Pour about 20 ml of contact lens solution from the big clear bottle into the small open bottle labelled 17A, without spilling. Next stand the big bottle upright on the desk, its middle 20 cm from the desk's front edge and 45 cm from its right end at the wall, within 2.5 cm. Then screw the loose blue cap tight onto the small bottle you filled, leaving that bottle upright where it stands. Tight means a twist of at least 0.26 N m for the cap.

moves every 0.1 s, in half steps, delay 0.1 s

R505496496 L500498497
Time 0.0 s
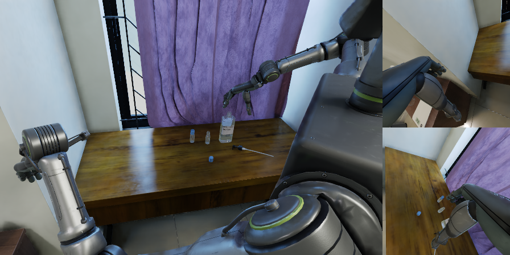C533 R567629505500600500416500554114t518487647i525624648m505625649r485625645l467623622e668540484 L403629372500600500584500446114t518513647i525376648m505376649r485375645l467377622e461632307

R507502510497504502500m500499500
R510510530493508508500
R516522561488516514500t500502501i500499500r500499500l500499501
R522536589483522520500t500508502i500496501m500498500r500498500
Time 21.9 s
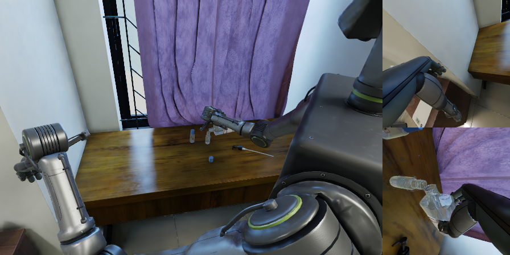C533 R563688556574565516474506596040t518526648i525584649m505584649r486580645l467582630e595640465 L403629372500600500584500446114t518513647i525376648m505376649r485375645l467377622e461632307

hold
R502496496500500503500
R502498496498500507500
R505500496497500510500
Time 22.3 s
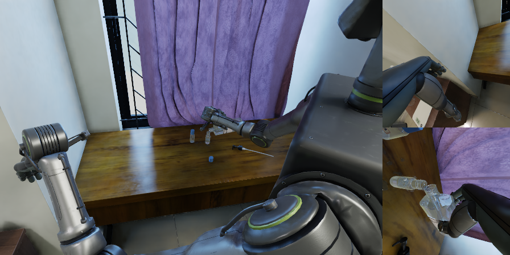C533 R563688556574566516474506596040t518526648i525584649m505584649r486580645l467582630e595640465 L403629372500600500584500446114t518513647i525376648m505376649r485375645l467377622e461632307

R506500498497500512500
R506498498497500512500
R504496499497500512500
hold
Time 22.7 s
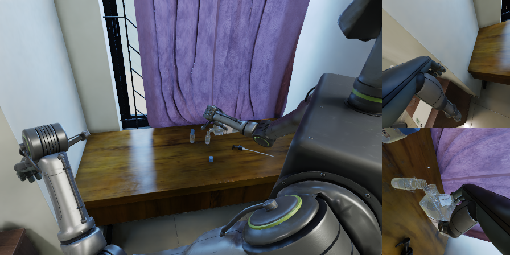C533 R564689556569570515473506596040t518526648i525584649m505584649r486580645l467582630e598640466 L403629372500600500584500446114t518513647i525376648m505376649r485375645l467377622e461632307

hold
hold
hold
Rt500531491r500493498
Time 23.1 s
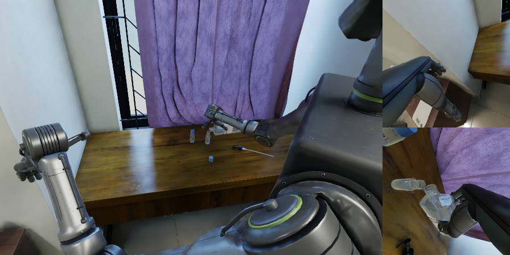C533 R564689556567573514473506596040t518526648i525584649m505584649r486580645l467582630e600640467 L403629372500600500584500446114t518513647i525376648m505376649r485375645l467377622e461632307

hold
hold
R500496497500500497500
R500496497502500496500
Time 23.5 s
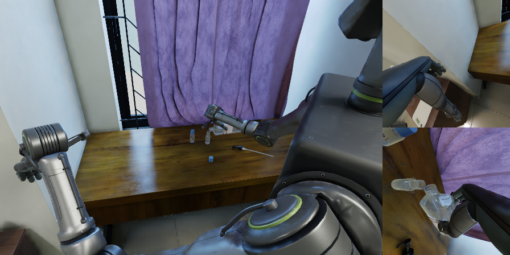C533 R564689556567573514473506596040t518526648i525584649m505584649r485580645l467582630e600640467 L403629372500600500584500446114t518513647i525376648m505376649r485375645l467377622e461632307

R499496496502500496500
R499496496502500493500
R498494497
R498492497502500493500
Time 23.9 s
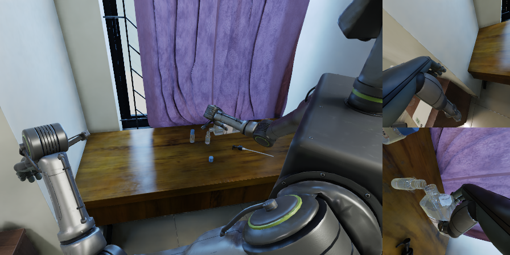C533 R564689556569571515473506596040t518526648i525584649m505584649r485580645l467582630e599640466 L403629372500600500584500446114t518513647i525376648m505376649r485375645l467377622e461632307

hold
hold
hold
hold
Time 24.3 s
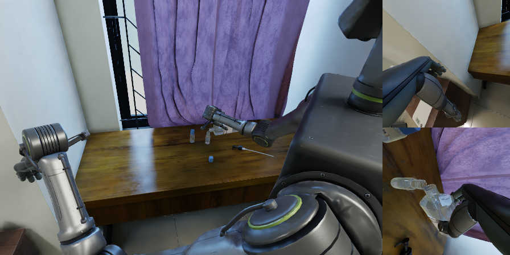C533 R563689556571569515473506596040t518526648i525584649m505584649r485580645l467582630e597640466 L403629372500600500584500446114t518513647i525376648m505376649r485375645l467377622e461632307

hold
hold
hold
hold
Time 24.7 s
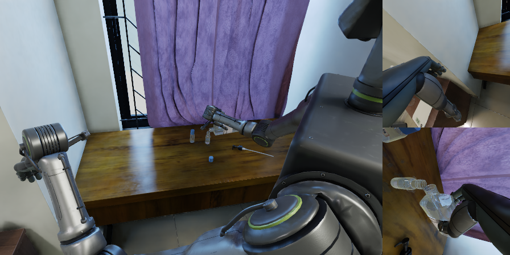C533 R563689556571569515474506596040t518526648i525584649m505584649r485580645l467582630e597640466 L403629372500600500584500446114t518513647i525376648m505376649r485375645l467377622e461632307

hold
R499494496
R499494496500500497500
R499492496502500496500
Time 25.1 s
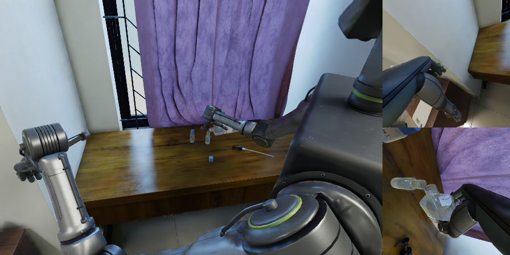C533 R563689556571569515474506596040t518526648i525584649m505584649r485580645l467582630e597640466 L403629372500600500584500446114t518513647i525376648m505376649r485375645l467377622e461632307

hold
hold
R499494496
hold
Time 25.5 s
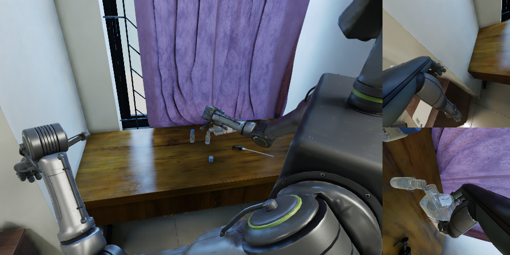C533 R563688556572568516474506596040t518526648i525584649m505584649r485580645l467582630e597640466 L403629372500600500584500446114t518513647i525376648m505376649r485375645l467377622e461632307

hold
hold
R500496497
hold
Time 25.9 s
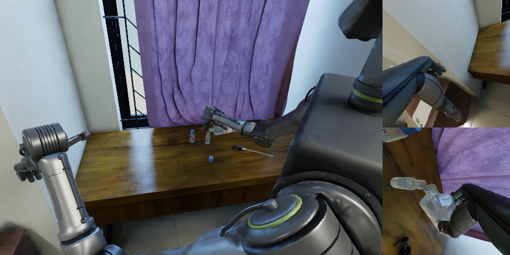C533 R563688556572567516474506596040t518526648i525584649m505584649r485580645l467582630e596640466 L403629372500600500584500446114t518513647i525376648m505376649r485375645l467377622e461632307

Rt501531491i499482495
hold
R500494497500500497500
hold
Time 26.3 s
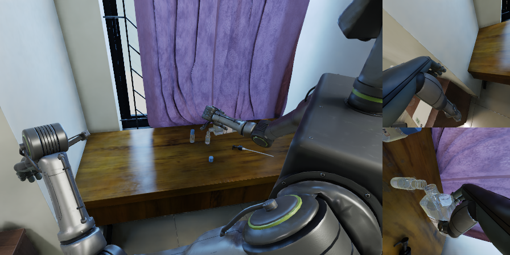C533 R563688556572567516474506596040t518526648i524584649m505584649r485580644l467582630e596640466 L403629372500600500584500446114t518513647i525376648m505376649r485375645l467377622e461632307

hold
hold
hold
hold
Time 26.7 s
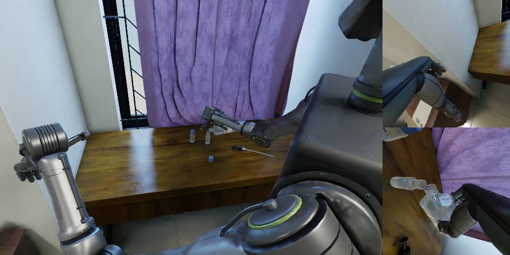C533 R563688556573567516474506596040t518526648i524584649m505584649r485580644l467582630e596640466 L403629372500600500584500446114t518513647i525376648m505376649r485375645l467377622e461632307

hold
R499494496502500499500
hold
hold
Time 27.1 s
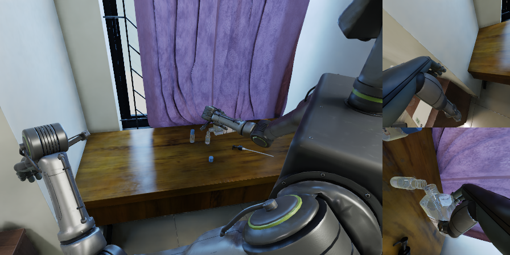C533 R563688556573566516474506596040t518526648i524584649m505584649r485580644l467582630e596640466 L403629372500600500584500446114t518513647i525376648m505376649r485375645l467377622e461632307

hold
hold
hold
hold
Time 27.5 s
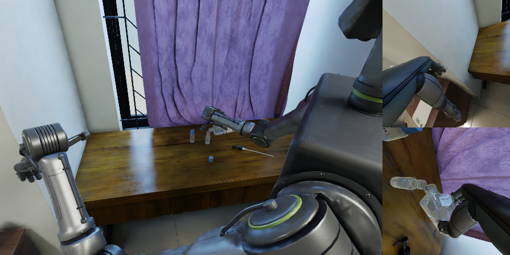C533 R563688556573566516474506596040t518526648i524584649m505584649r485580644l467582630e596640466 L403629372500600500584500446114t518513647i525376648m505376649r485375645l467377622e461632307

R500494497
hold
hold
hold
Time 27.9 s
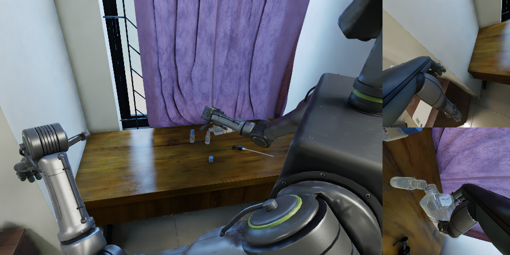C533 R563688556573566516474506596040t518526648i524584649m505584649r485580644l467582630e596640466 L403629372500600500584500446114t518513647i525376648m505376649r485375645l467377622e461632307

hold
R500494497500500497500
hold
hold
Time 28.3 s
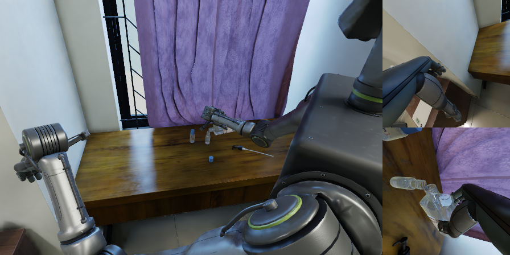C533 R563688556574566516474506596040t518526648i524584649m505584649r485580644l467582630e596640466 L403629372500600500584500446114t518513647i525376648m505376649r485375645l467377622e461632307

hold
hold
hold
R502498496500500503500
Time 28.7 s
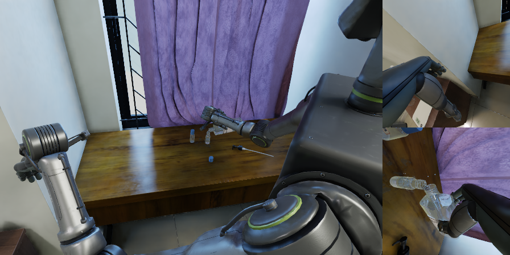C533 R563688556574565516474506596040t518526648i524584649m505584649r485580644l467582630e595640466 L403629372500600500584500446114t518513647i525376648m505376649r485375645l467377622e461632307

R503500498498500507500
R506502498498500511500
R506500498497500512500
R506500498497500512500
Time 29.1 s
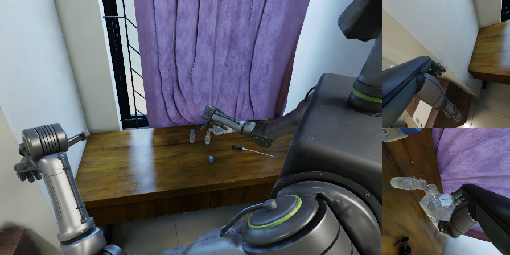C533 R563689556571568515473506596040t518526648i524584649m505584649r485580644l467582630e596640466 L403629372500600500584500446114t518513647i525376648m505376649r485375645l467377622e461632307

R504496499498500511500t499531491m500492497r501493498
R503496498499500508500
hold
hold
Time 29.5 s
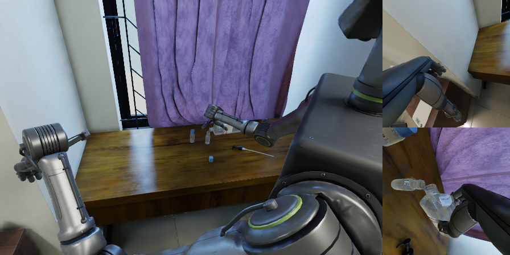C533 R564689556567573514473506596040t518526648i524584649m505584649r485580644l467582630e600640467 L403629372500600500584500446114t518513647i525376648m505376649r485375645l467377622e461632307

hold
hold
hold
hold
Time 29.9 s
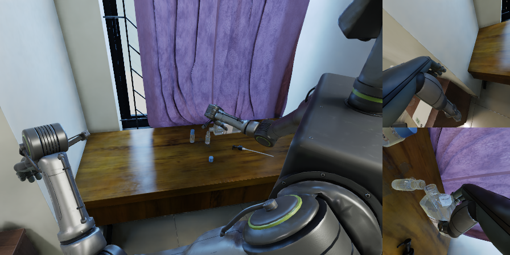C533 R564689556567573514473506596040t518526648i524584649m505584649r485580644l467582630e600640467 L403629372500600500584500446114t518513647i525376648m505376649r485375645l467377622e461632307

hold
hold
hold
hold
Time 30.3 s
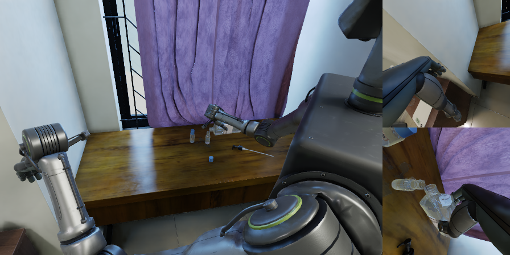C533 R564689556567573514473506596040t518526648i524584649m505584649r485580644l467582630e600640467 L403629372500600500584500446114t518513647i525376648m505376649r485375645l467377622e461632307

hold
hold
hold
hold
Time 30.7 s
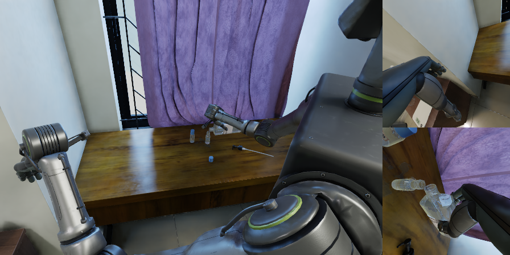C533 R564689556567573514473506596040t518526648i524584649m505584649r485580644l467582630e600640467 L403629372500600500584500446114t518513647i525376648m505376649r485375645l467377622e461632307

hold
hold
hold
hold
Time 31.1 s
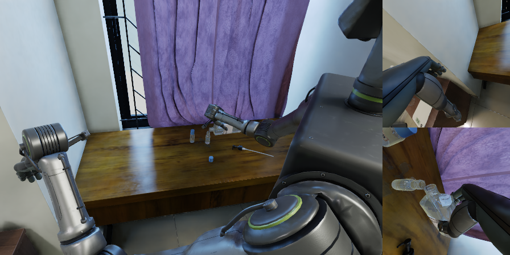C533 R564689556567573514473506596040t518526648i524584649m505584649r485580644l467582630e600640467 L403629372500600500584500446114t518513647i525376648m505376649r485375645l467377622e461632307

hold
hold
hold
hold
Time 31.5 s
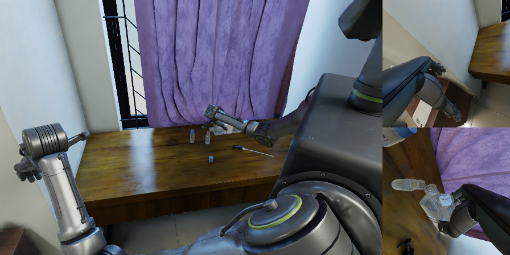C533 R564689556567573514473506596040t518526648i524584649m505584649r485580644l467582630e600640467 L403629372500600500584500446114t518513647i525376648m505376649r485375645l467377622e461632307

hold
hold
hold
hold
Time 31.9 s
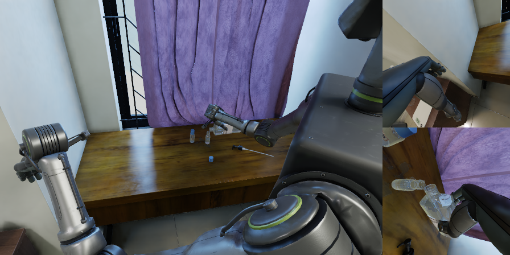C533 R564689556567573514473506596040t518526648i524584649m505584649r485580644l467582630e600640467 L403629372500600500584500446114t518513647i525376648m505376649r485375645l467377622e461632307

hold
hold
hold
hold
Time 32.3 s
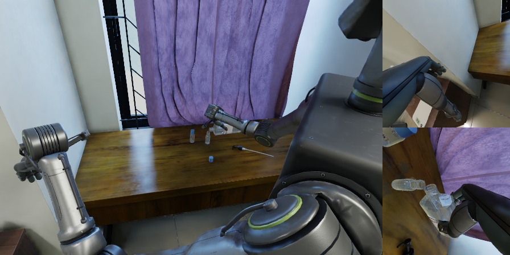C533 R564689556567573514473506596040t518526648i524584649m505584649r485580644l467582630e600640467 L403629372500600500584500446114t518513647i525376648m505376649r485375645l467377622e461632307

hold
hold
hold
hold
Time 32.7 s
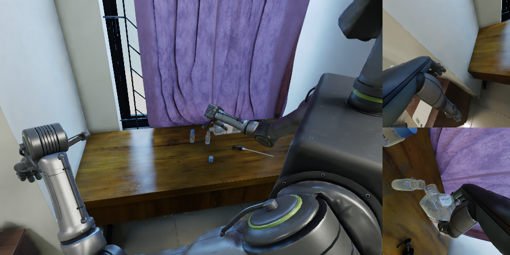C533 R564689556567573514473506596040t518526648i524584649m505584649r485580644l467582630e600640467 L403629372500600500584500446114t518513647i525376648m505376649r485375645l467377622e461632307

hold
hold
hold
hold
